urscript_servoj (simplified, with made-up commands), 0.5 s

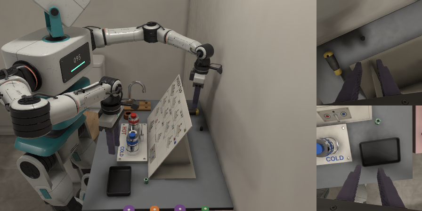R joints 104 41 -105 125 96 -80 78, 351 -139 149, 0 0 -100, 7 -100 0, 37. L joints 97 30 -101 59 -79 89 -148, 586 256 161, -6 -1 -100, 7 -100 1, 34. Torso joints 382. Base. Camera 723 -858 840, -23 81 -53, 96 29 3
right: servoj([1.8145, 0.7126, -1.8287, 2.1800, 1.6687, -1.3878, 1.3621])
right: rq_move(181)
left: servoj([1.6850, 0.5317, -1.7584, 1.0296, -1.3839, 1.5546, -2.5845])
left: rq_move(188)
set_torso([0.382])
set_base([0.000, 0.000, 0.0000])

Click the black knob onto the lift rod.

left: servoj([1.5047, 0.4726, -1.7750, 0.8492, -1.4404, 1.4002, -2.8198])
set_base([0.000, 0.000, 0.0002])
